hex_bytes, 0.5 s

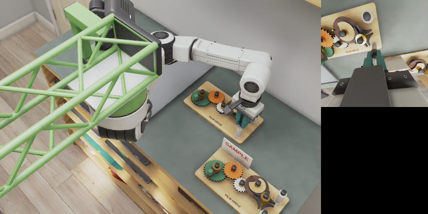R 269 994 679, 0 100 -1, 69 0 -73, 15. Base. Camera 1916, -1 80 60, 100 2 0

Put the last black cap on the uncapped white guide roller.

80680285E800800800BBC800800800
